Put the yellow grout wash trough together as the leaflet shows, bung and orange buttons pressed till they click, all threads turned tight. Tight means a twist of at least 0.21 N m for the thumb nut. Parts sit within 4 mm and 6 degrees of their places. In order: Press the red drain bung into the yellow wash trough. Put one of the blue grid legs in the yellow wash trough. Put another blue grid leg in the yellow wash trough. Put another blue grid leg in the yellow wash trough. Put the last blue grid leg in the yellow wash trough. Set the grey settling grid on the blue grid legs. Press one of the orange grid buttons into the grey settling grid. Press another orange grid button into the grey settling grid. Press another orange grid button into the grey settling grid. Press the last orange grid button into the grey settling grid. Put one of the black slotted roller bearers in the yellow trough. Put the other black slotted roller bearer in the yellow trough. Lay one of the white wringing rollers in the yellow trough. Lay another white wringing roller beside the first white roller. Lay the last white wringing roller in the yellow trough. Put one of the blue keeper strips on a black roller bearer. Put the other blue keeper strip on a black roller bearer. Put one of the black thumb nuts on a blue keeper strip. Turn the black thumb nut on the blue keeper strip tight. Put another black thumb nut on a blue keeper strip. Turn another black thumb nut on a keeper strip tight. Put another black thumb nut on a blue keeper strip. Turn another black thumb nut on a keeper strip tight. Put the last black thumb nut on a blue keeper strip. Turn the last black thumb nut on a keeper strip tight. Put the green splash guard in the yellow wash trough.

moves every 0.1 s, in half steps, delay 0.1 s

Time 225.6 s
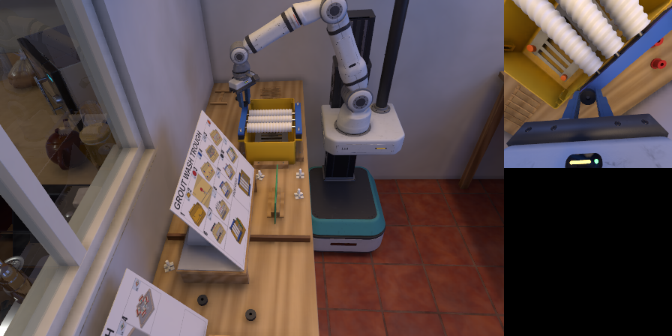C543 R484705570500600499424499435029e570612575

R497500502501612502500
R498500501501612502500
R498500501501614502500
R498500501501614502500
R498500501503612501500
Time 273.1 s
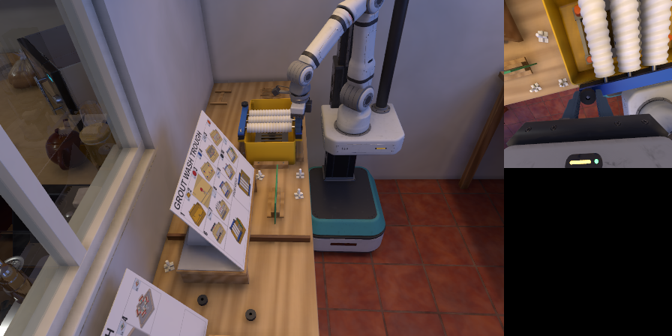C543 R537705520499600500533501594029e601606575

R500500500498612501500
R500500500498612501500
R500500500498612501500
R499500498499612503500
R499500498499612503500
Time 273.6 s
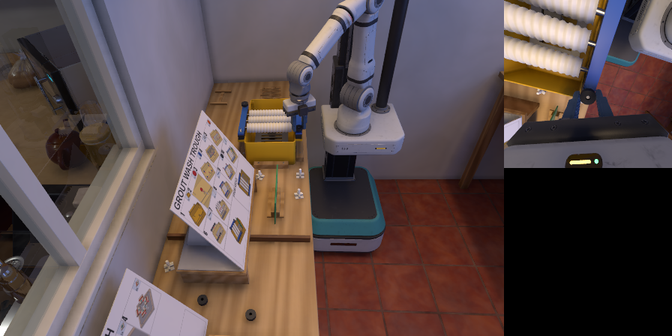C543 R537705520500600500598500519029e601606575

R499500498499612503500
R499500498499612503500
R499500498499612503500
R499500498499610503500
R497500499499610503500
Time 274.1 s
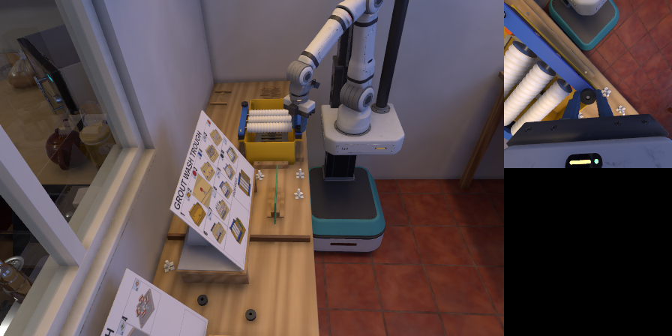C543 R537705520500600500566499425029e601606575

R497500499500612504500
R497498499500612504500
R497498499499612503500
R498498501501612502500
R498498501501612502500
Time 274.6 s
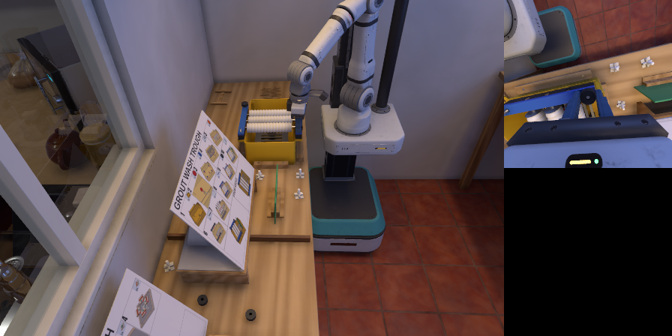C543 R537705520499600499469499405029e601606575

R498498501499612503500
R498498501499612503500
R500498500498606501500
R499500498500568500500
hold
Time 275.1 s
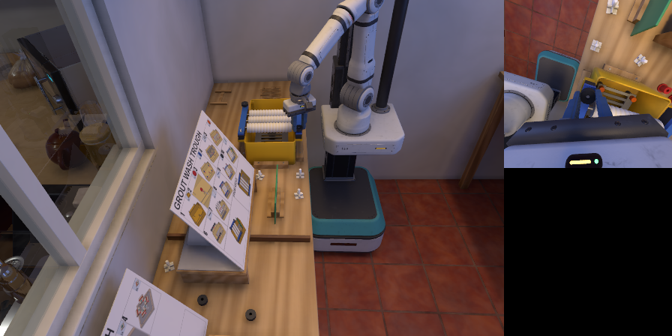C543 R537705520499600500404499472027e602606575

R499498498498506501500
hold
hold
R500498500498528501500
R500498500498548501500
R500498500498538501500
